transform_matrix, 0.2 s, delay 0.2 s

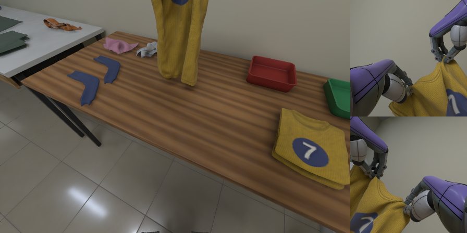R 713 -78 486, 48 22 -85, 77 37 53, 0, tips 17 44 121, 21 59 126, 2 54 125, -13 49 122. L 695 55 486, 51 -11 -85, -84 17 -52, 0, tips 18 -50 120, 23 -61 127, 4 -55 126, -13 -49 122. Base. Head 0 52. Camera 185 0 437, 62 0 -78, 0 -100 0
right matrix: -0.428 0.767 0.479 0.713 0.904 0.368 0.220 -0.078 -0.007 0.527 -0.850 0.486; gripper: 0.000; thumb: 0.017 0.044 0.121; index: 0.021 0.059 0.126; middle: 0.002 0.054 0.125; ring: -0.013 0.049 0.122
left matrix: -0.204 -0.836 0.509 0.695 -0.979 0.171 -0.111 0.055 0.006 -0.521 -0.854 0.486; gripper: 0.000; thumb: 0.018 -0.050 0.120; index: 0.023 -0.061 0.127; middle: 0.004 -0.055 0.126; ring: -0.013 -0.049 0.122
base: 0.000 0.000 0.000
head: 0.000 0.902

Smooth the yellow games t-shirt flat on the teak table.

right matrix: -0.345 0.742 0.575 0.718 0.939 0.277 0.207 -0.071 -0.006 0.611 -0.792 0.519; thumb: 0.022 0.079 0.100; index: 0.019 0.028 0.111; middle: 0.005 0.041 0.118; ring: -0.013 0.048 0.122
left matrix: -0.276 -0.763 0.584 0.713 -0.961 0.216 -0.172 0.064 0.005 -0.609 -0.793 0.519; thumb: 0.021 -0.080 0.100; index: 0.019 -0.029 0.112; middle: 0.005 -0.041 0.118; ring: -0.013 -0.050 0.122
head: -0.002 0.902
